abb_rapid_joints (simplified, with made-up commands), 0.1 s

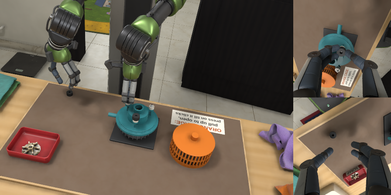R joints 9 -12 94 -24 -95 -62, 340 -283 97, 14 18 -97, 58 78 23, 45, tips 0 -31 145, 12 30 147, -12 30 147. L joints -34 27 50 14 -108 24, 456 -67 132, 11 -3 -99, -98 18 -11, 12, tips 0 15 144, 12 -14 146, -12 -14 146. Torso joints 823. Base. Camera 1149 -153 740, -74 16 -65, 10 99 12
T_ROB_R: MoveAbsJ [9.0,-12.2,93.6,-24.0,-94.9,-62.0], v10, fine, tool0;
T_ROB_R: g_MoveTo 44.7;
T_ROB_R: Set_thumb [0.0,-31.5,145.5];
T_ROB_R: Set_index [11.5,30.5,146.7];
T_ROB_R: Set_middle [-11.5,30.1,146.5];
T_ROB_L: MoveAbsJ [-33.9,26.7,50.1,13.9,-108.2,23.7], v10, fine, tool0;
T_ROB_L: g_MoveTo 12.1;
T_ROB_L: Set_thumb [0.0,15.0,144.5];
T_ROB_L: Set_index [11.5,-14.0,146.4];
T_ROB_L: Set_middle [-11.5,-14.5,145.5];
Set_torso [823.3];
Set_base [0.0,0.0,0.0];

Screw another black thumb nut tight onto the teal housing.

T_ROB_R: MoveAbsJ [5.6,-14.4,93.2,-30.9,-81.1,-84.5], v300, fine, tool0;
T_ROB_R: g_MoveTo 44.8;
T_ROB_R: Set_thumb [0.0,-31.6,145.5];
T_ROB_R: Set_index [11.5,30.7,146.7];
T_ROB_L: MoveAbsJ [-36.7,27.8,48.2,-3.8,-110.1,-7.4], v800, fine, tool0;
T_ROB_L: g_MoveTo 0.0;
T_ROB_L: Set_thumb [0.0,8.2,141.7];
T_ROB_L: Set_index [11.5,-8.8,144.4];
T_ROB_L: Set_middle [-11.5,-9.0,143.5];
Set_base [-0.1,0.1,0.0];
